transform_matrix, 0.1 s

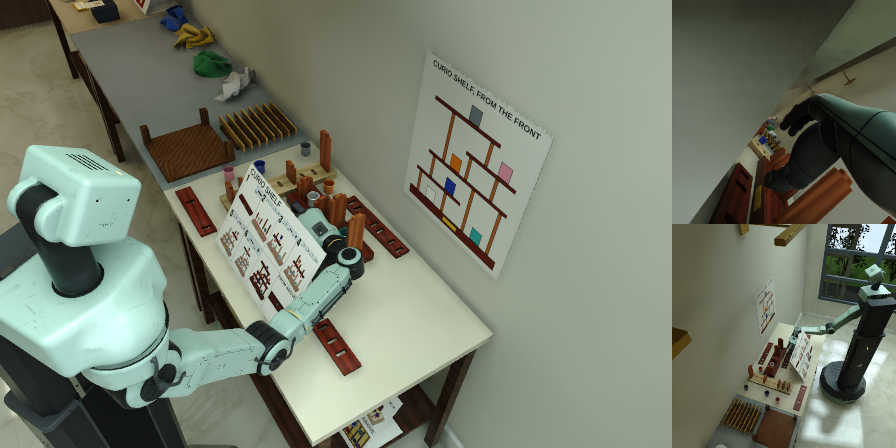R -64 720 911, -55 49 -68, -73 12 68, 80, tips 19 7 149, 31 106 150, 8 105 150, -14 48 80. Base. Camera 564 -245 2111, -33 61 -72, 86 50 4
matrix: -0.415 -0.728 -0.546 -0.064 -0.862 0.122 0.492 0.720 -0.292 0.675 -0.678 0.911; gripper: 0.080; thumb: 0.019 0.007 0.149; index: 0.031 0.106 0.150; middle: 0.008 0.105 0.150; ring: -0.014 0.048 0.080
base: 0.000 0.000 0.000

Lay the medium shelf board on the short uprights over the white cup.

matrix: -0.415 -0.728 -0.546 -0.064 -0.862 0.121 0.492 0.719 -0.292 0.674 -0.678 0.894; middle: 0.008 0.106 0.150; ring: -0.014 0.049 0.080
